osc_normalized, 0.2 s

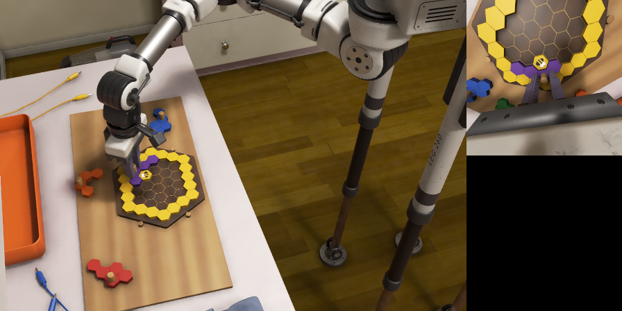R 748 -24 801, 1 0 -100, 49 87 0, 22. Base. Camera 705 844 1766, -14 -66 -74, -98 21 0

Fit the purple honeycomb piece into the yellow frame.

[0.000, 0.000, 0.000, 0.000, 0.000, 0.000, 0.58, 0.000, 0.000, 0.000]
